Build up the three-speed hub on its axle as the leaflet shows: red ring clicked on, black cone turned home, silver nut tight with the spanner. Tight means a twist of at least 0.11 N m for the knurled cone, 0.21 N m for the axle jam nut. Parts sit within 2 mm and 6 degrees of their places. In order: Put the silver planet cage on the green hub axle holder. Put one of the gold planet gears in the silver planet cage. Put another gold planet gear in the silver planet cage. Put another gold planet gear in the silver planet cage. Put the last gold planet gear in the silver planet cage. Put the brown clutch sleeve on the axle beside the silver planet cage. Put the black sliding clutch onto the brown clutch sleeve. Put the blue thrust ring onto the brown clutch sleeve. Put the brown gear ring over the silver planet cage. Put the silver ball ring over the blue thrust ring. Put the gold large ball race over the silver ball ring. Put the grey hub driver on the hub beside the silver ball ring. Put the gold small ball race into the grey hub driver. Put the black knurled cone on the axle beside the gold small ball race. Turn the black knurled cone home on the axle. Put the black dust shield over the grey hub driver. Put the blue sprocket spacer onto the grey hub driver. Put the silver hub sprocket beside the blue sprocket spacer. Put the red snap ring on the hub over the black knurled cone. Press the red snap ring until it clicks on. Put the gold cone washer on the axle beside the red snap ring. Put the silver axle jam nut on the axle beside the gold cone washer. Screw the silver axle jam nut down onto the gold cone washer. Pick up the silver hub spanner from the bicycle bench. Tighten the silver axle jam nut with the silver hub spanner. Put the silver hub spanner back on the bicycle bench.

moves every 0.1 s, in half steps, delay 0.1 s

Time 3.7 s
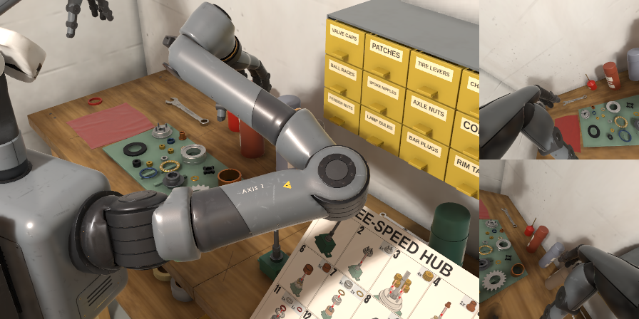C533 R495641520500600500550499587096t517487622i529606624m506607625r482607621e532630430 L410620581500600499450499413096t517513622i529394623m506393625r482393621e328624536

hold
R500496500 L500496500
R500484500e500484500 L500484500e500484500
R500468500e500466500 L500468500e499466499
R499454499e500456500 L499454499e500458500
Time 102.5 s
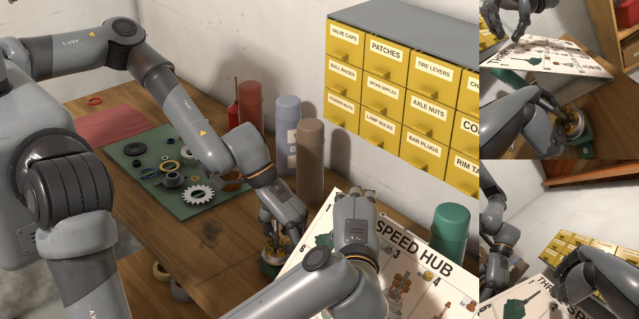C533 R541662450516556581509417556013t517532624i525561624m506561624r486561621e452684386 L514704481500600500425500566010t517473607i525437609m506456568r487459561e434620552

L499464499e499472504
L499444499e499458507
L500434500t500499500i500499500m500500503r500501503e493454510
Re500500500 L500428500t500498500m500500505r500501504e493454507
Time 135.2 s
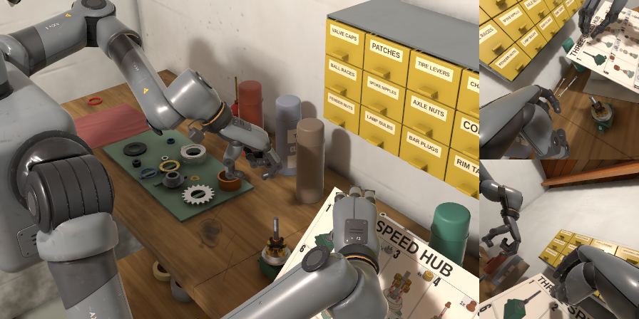C533 R541661450516556581509417555013t517532624i525561624m506561624r486561621e452685386 L499674502501600500400501493018t517477608i526431610m506456575r487460566e415613569

L448522592499506501500
L449522593500508503500
L449524593501508501500e405484519
L449524593500506500500e408480510
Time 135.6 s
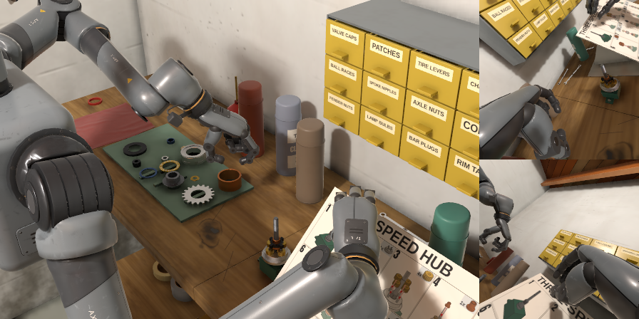C533 R541661450516556581509417555013t517532624i525561624m506561624r486561621e452684386 L488679522501600500400501498018t517477608i526431610m506456575r487460566e393612578

L449522593500506500500
L449522593500506500500
L449522593500506500500
L449522593499506501500
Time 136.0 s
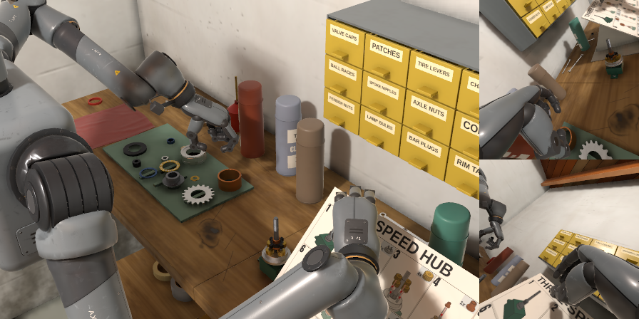C533 R541661450516556581509417555013t517532624i525561624m506561624r486561621e452684386 L477684543501600500400501504018t517477608i526431610m506456575r487460566e373609579

L449522596500508503500
L449522593501508501500
L449522593500506500500
L449522593500506500500
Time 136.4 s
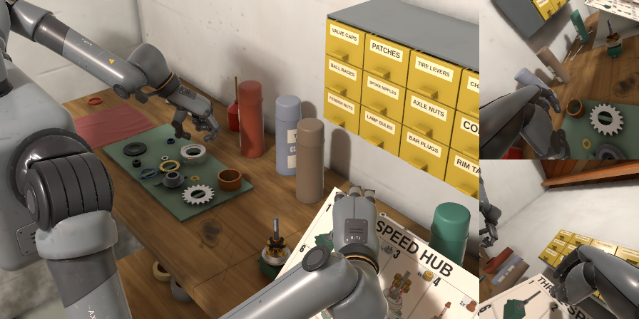C533 R541661450516556581509417555013t517532624i525561624m506561624r486561621e452684386 L466689564501600500400501509018t517477608i526431610m506456575r487460566e360604577

L451522595501506501500e483482492
L451524595501508501500
L449522596501508501500
L449522591501508501500
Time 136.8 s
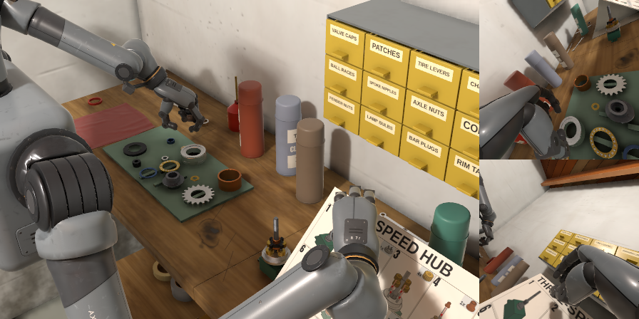C533 R541661450516556581509417555013t517532624i525561624m506561624r486561621e452684386 L456694585501600500401501514018t517477608i526431610m506456575r487460566e356601575

L452522582500506500500
L459524569500506500500
L473528550
L485532530
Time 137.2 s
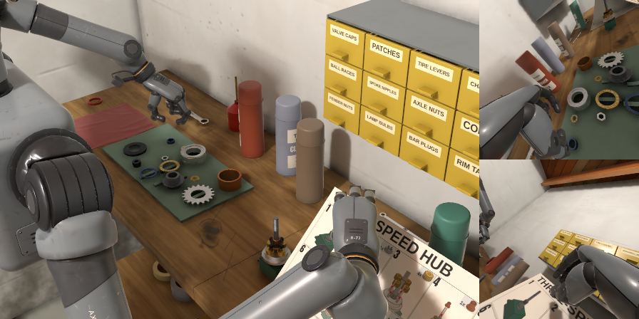C533 R541661450516556581509417556013t517532624i525561624m506561624r486561621e452684386 L446699604501600500402501519018t517477608i526431610m506456575r487460566e355605576

L493534516501502501500
L497532506
L499518501
hold
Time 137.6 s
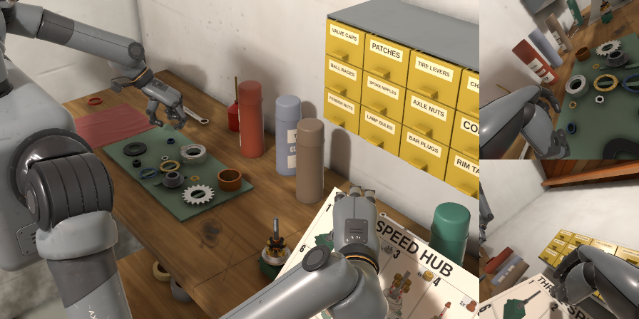C533 R541662450516556581509417556013t517532624i525561624m506561624r486561621e452684386 L444706608501600500402501520018t517477608i526431610m506456575r487460566e357609577

hold
hold
hold
L501520499e513504504
L503538500
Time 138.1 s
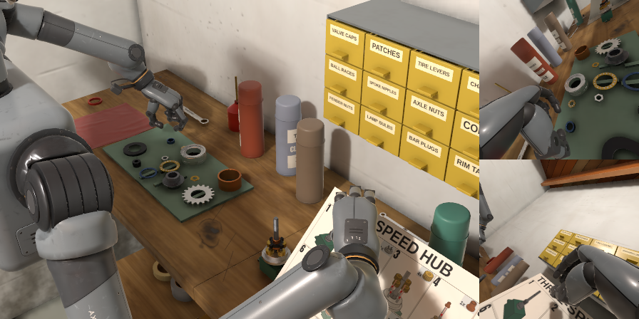C533 R541661450516556581509417556013t517532624i525561624m506561624r486561621e452684386 L444707608501600501402501520018t517477608i526431610m506456575r487460566e358609577

L503542500
L500538500
L500530500500500500500
L499520499
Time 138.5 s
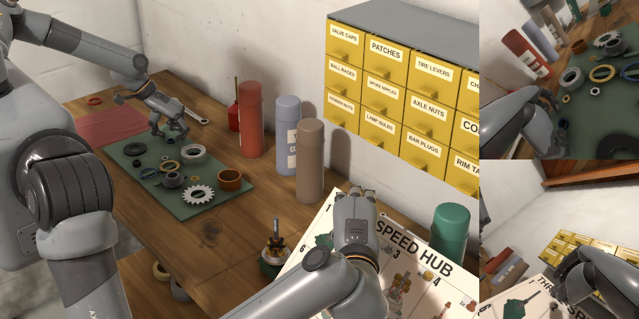C533 R541662450516556581509417556013t517532624i525561624m506561624r486561621e452684386 L444715608501600500402500520018t517477608i526431610m506456575r487460566e361613578

L500508500
Li500499500
hold
hold
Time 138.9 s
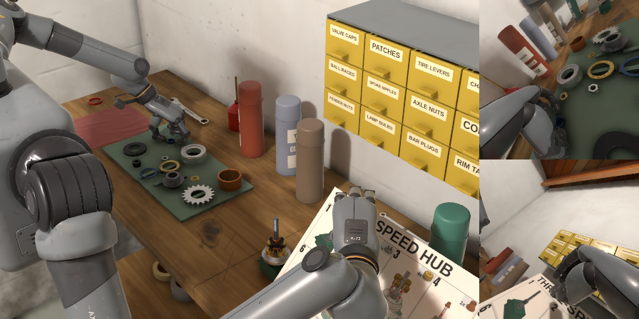C533 R541661450516556581509417555013t517532624i525561624m506561624r486561621e452684386 L444717608501600500402501520017t517477607i526431609m506456575r487460566e362615578

L500502500i500499500
L500500500
L497500500
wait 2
L497502500t500497500i500503500
Lt500495500i499505500
hold
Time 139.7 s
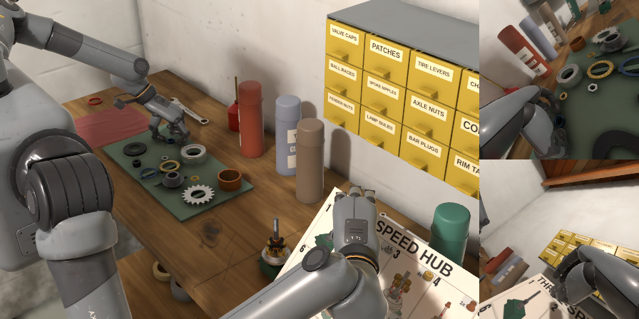C533 R541661450516556581509417555013t517532624i525561624m506561624r486561621e452684386 L444717608501600500402501520017t517477608i526430609m506456575r487460566e362615578

Li499505500
Li499505500
hold
Lt500498500i499505500
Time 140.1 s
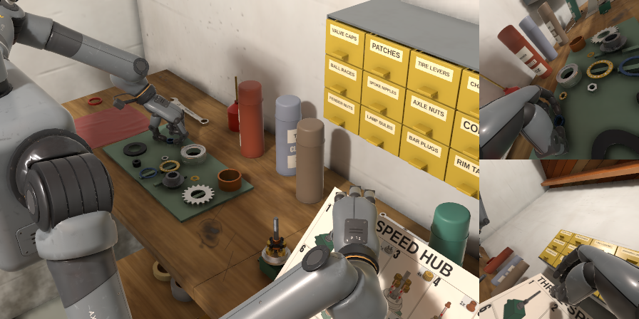C533 R541661450516556581509417555013t517532624i525561624m506561624r486561621e452684386 L444717608501600500402500520010t517473608i525436609m506456575r487460566e361615578

Lt500501500i500501500
Lt501498499i500502499m500500498r500499498
Lm500500497r500500497
Li500502499
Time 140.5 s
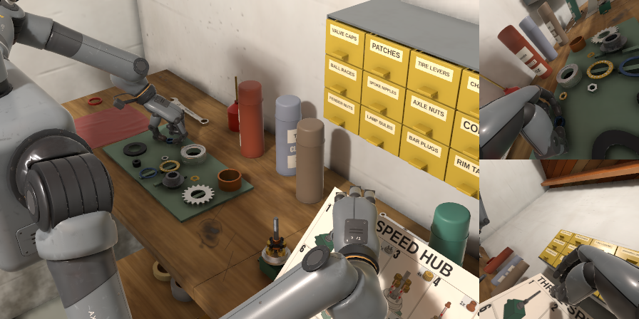C533 R541661450516556581509417555013t517532624i525561624m506561624r486561621e452684386 L444717608501600500402501520009t517473607i525438609m506456574r487460566e361615578

Lt500498500i500503499m500500497r500500497
Lm500500497
Lr500499498
hold
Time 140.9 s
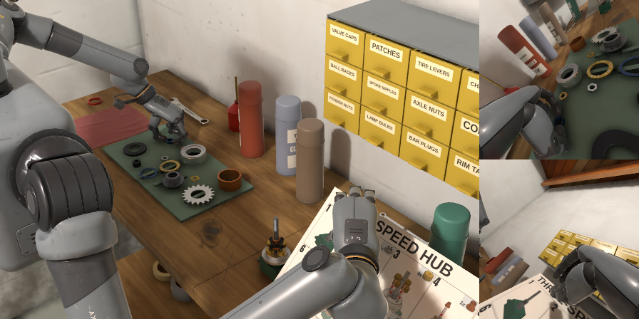C533 R541661450516556581509417555013t517532624i525561624m506561624r486561621e452684386 L444717608501600500402501520008t517472607i525438609m506456570r487460562e361615578

L501500501
L500492500
L500482500
L500468500
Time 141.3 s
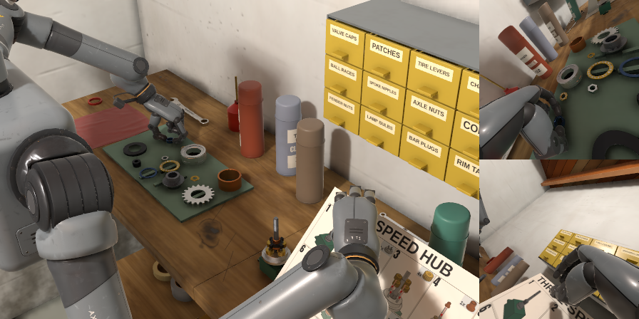C533 R541662450516556581509417556013t517532624i525561624m506561624r486561621e452684386 L444716608500600500402500520008t517472608i525438609m506456569r487459561e361614578

L501458499
L504448493
L508442483
L521446462e486466492
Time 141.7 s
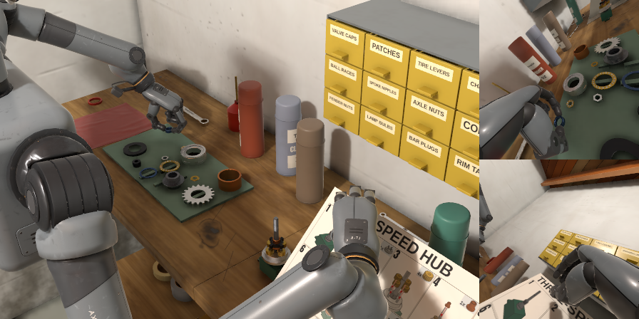C533 R541661450516556581509417556013t517532624i525561624m506561624r486561621e452684386 L444706607501600500402500520008t517472608i525438609m506456569r487459561e358610577

L532458439500502500500e497468494
L544470419
L552476408499502499500
L553478404499504499500
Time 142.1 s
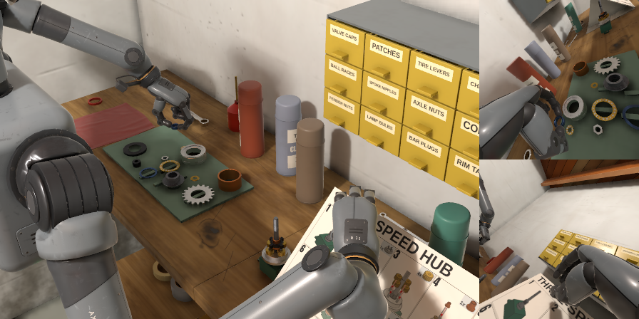C533 R541662450516556581509417556013t517532624i525561624m506561624r486561621e452685386 L452698592500600501402500521008t517472608i525438609m506456569r487459561e357603576

L552480402
L552480402500502500500
L552480402500504500500e534500508
L553478404e542502508
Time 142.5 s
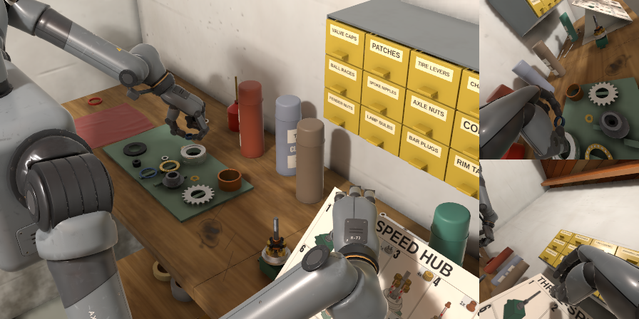C533 R541661450516556581509417556013t517532624i525561624m506561624r486561621e452684386 L463693571500600501403500524008t517472608i525438609m506456569r487459561e361602577

L553480404499502499500
L552480402499502499500
L551480404499502499500
L552480405499502499500
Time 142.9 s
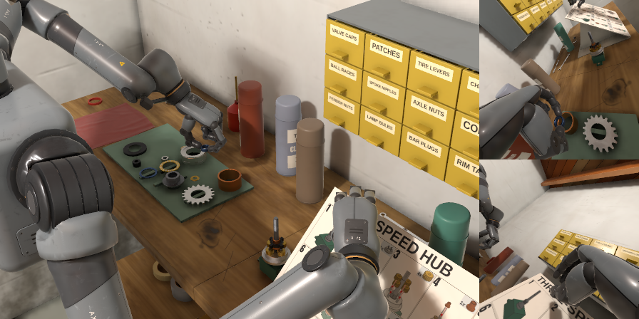C533 R541662450516556581509417556013t517532624i525561624m506561624r486561621e452684386 L474689549500600500403500526008t517472608i525438609m506456569r487459561e370603578

L552478405500502500500
L552478405500504500500e575512498
L553480404e581508493
L553480404
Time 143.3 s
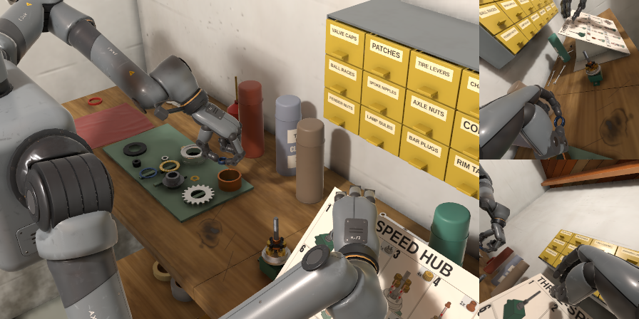C533 R541661450516556581509417556013t517532624i525561624m506561624r486561621e452684386 L485684528500600500404500528008t517472608i525438609m506456569r487459561e385607579

L552478402500502500500
L551478404500504500500
L552480405499504499500e588504466
Re499496501 L551482407e583502459
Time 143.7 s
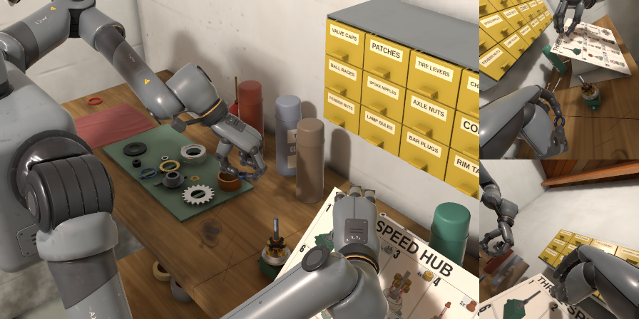C533 R541661450516556581509417556013t517532624i525561624m506561624r486561621e452685386 L497680506500600500404500529008t517472608i525438609m506456569r487459561e405610574

L548488409500502497500e579502455
L544496416e572510450
L542494424501504499500
L531508441t500498499m500500499
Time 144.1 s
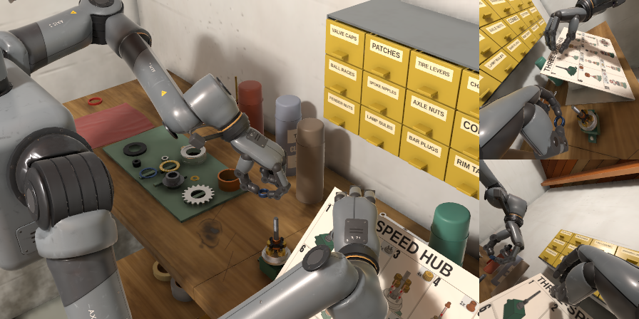C533 R541662450516556581509417556013t517532624i525561624m506561624r486561621e451684386 L507678487500600500405500531008t517472608i525438609m506456569r487459561e422610563

L521514462r500500499
L508526483499500499500m500500498
L503528497m500500499
L500518500i500502499
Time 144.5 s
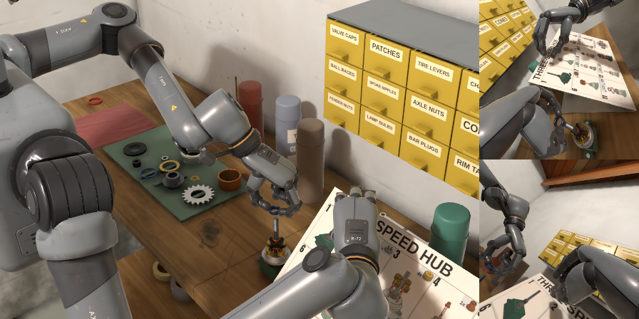C533 R541661450516556581509417556013t517532624i525561624m506561624r486561621e452684386 L511682479500600500405500532008t517472608i525438609m506456568r487459561e430614556

Lm500500501
hold
Lr500500501
hold
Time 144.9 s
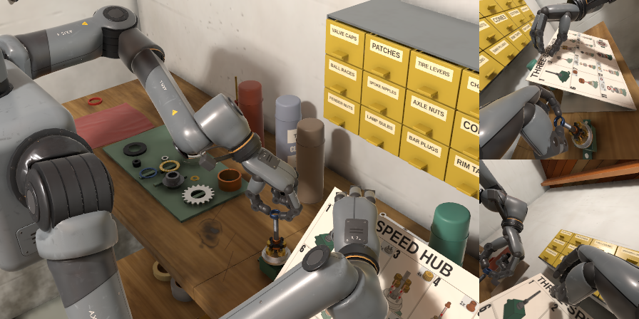C533 R541662450516556581509417556013t517532624i525561624m506561624r486561621e452684386 L511683479501600500405501532008t517472608i525438609m506456568r487459560e430615556

hold
L500510500
L501522499
L501532499
L501536499
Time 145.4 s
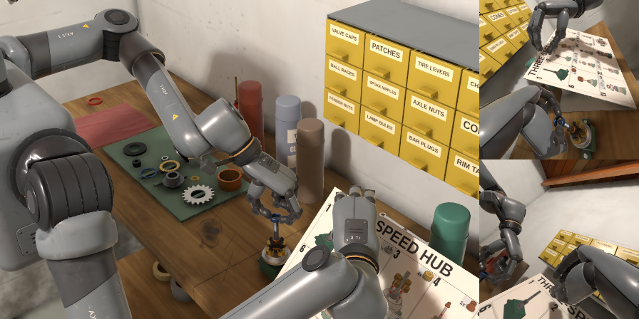C533 R541661450516556581509417556013t517532624i525561624m506561624r486561621e452684386 L511686479501600500405501532008t517472608i525438609m506456568r487459561e430617556

L499536499
L499534501e500518497
L500528500e500514497
L499520499e503508497
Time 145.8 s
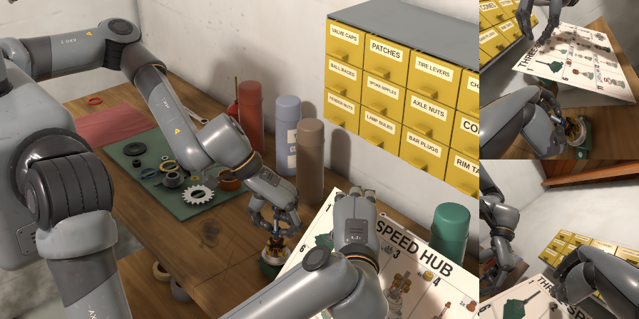C533 R541661450516556581509417556013t517532624i525561624m506561624r486561621e452684386 L511694479501600500405500532008t517472608i525438609m506456568r487459561e431622555

L499512499e503504497
Le501502499
hold
L499500501
